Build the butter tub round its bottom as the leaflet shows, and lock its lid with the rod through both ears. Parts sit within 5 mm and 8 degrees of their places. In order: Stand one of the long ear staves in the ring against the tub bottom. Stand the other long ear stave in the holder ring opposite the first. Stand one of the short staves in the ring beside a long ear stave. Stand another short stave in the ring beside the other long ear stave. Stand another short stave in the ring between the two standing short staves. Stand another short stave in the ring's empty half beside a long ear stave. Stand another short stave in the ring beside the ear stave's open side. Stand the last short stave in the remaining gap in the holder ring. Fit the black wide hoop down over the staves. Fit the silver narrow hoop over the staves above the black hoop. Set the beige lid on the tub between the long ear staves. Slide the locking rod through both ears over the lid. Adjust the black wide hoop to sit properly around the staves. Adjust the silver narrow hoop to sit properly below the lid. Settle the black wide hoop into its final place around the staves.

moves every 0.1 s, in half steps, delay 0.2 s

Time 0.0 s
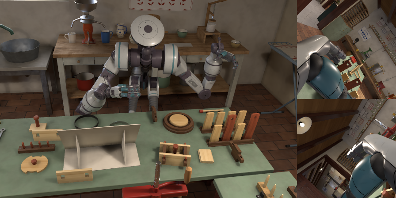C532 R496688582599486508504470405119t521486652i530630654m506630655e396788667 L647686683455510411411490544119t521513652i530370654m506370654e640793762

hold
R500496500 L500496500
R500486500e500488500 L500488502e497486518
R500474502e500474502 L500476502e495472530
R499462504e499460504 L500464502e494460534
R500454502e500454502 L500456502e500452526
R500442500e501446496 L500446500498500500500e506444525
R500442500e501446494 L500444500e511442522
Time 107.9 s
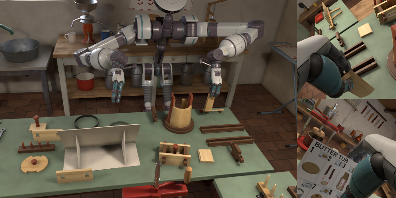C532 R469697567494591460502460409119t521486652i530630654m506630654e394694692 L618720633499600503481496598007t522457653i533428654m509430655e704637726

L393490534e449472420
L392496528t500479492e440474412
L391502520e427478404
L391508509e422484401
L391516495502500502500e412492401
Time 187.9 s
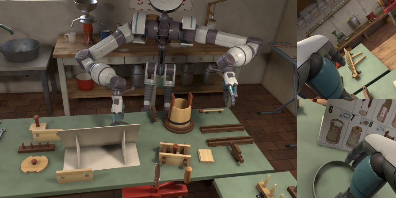C532 R470758591511599499483501401087t521505653i530612655m505611654e394705707 L629697572509591461494540591055t522494653i521391655m509446593e700661705

hold
hold
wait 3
L498500500
hold
hold
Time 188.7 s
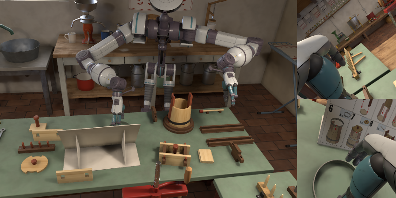C532 R470758592511599498483500401098t521499653i530616655m505617654e394705707 L629697572509591460494540591055t522494653i521391655m509446593e700661705

hold
Rt500499500i500503499
Rt500490498i500513495m501507498
Rt500475493i499523490m500521492
Rt499464483i499532483m500533484
Rt502467480i500528483m500533482
Rt499480484i500521485m500520486
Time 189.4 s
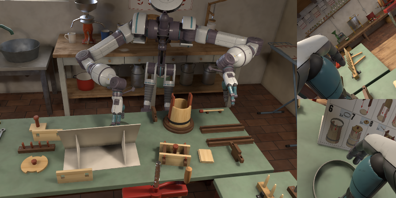C532 R470758592511599498483500401117t521489652i530628650m506625652e394705707 L629697572509591460494540591055t522494653i521391655m509446593e700661705

Rt500491491m500512491
Rt499497496i500505496
hold
hold
R500512498
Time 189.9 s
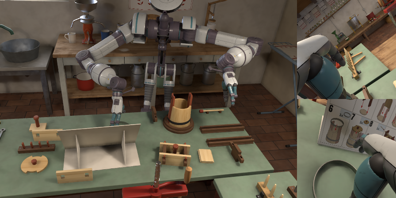C532 R470758592511599498483500401119t521455630i530659631m505660632e394705707 L629697572509591460494540591055t522494653i521391655m509446593e700661705

R500524498t500503502i500498501m500499501
R500536498t500502500i500499501
R500534498t500506504i500496505m500495505
R498536500t500502501i500499501m500499501
R498534500m500499501
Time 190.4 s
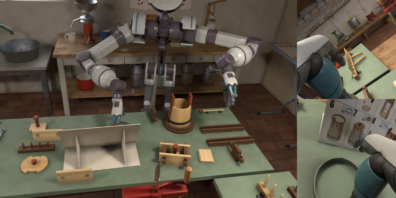C532 R470764591511599499483500401119t521458631i530658632m505658633e395708708 L629697572509591461494540591055t522494653i521391655m509446593e700661705

R500532500i500499501m501500500
R500526500t500503502i500496503m500498501
R500518500t500502501i500500501m500499501
Rt500504505i500497502m500496504
R500500500t500507507i500495505m500493507
